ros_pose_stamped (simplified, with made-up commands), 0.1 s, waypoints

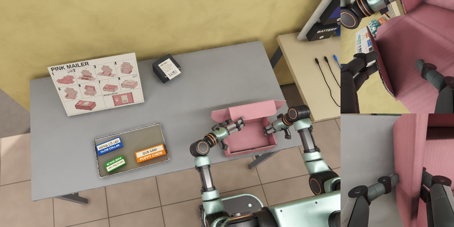R 468 -166 830, -3 25 -97, 0 97 25, 2, tips 0 -3 139, 12 16 145, -12 15 146. L 517 44 993, 44 -88 -19, 42 39 -82, 63, tips 0 40 145, 12 -40 147, -12 -39 147. Base. Camera 145 444 2185, 37 -9 -93, -21 -98 1
right_pose: {position: {x: 0.4681, y: -0.1658, z: 0.8305}, orientation: {x: 0.002, y: -0.992, z: -0.125, w: 0.014}}
right_gripper: {position: 0.0022}
right_thumb: {thumb_x: 0.0000, thumb_y: -0.0035, thumb_z: 0.1392}
right_index: {index_x: 0.0115, index_y: 0.0163, index_z: 0.1454}
right_middle: {middle_x: -0.0115, middle_y: 0.0153, middle_z: 0.1465}
left_pose: {position: {x: 0.5170, y: 0.0436, z: 0.9927}, orientation: {x: 0.044, y: 0.769, z: -0.552, w: 0.320}}
left_gripper: {position: 0.0627}
left_thumb: {thumb_x: 0.0000, thumb_y: 0.0403, thumb_z: 0.1453}
left_index: {index_x: 0.0115, index_y: -0.0397, index_z: 0.1468}
left_middle: {middle_x: -0.0115, middle_y: -0.0395, middle_z: 0.1469}
base: {forward: 0.0000, left: 0.0000, turn_left: 0.000}

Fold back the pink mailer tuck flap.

right_pose: {position: {x: 0.4660, y: -0.1672, z: 0.8213}, orientation: {x: 0.001, y: -0.992, z: -0.121, w: 0.018}}
right_gripper: {position: 0.0013}
right_thumb: {thumb_x: 0.0000, thumb_y: 0.0086, thumb_z: 0.1332}
right_index: {index_x: 0.0115, index_y: -0.0020, index_z: 0.1384}
right_middle: {middle_x: -0.0115, middle_y: -0.0055, middle_z: 0.1376}
left_pose: {position: {x: 0.5211, y: 0.0428, z: 1.0223}, orientation: {x: 0.034, y: 0.772, z: -0.559, w: 0.299}}
left_gripper: {position: 0.0632}
left_thumb: {thumb_x: 0.0000, thumb_y: 0.0405, thumb_z: 0.1453}
left_index: {index_x: 0.0115, index_y: -0.0404, index_z: 0.1468}
left_middle: {middle_x: -0.0115, middle_y: -0.0395, middle_z: 0.1463}
base: {forward: 0.0004, left: -0.0001, turn_left: 0.000}
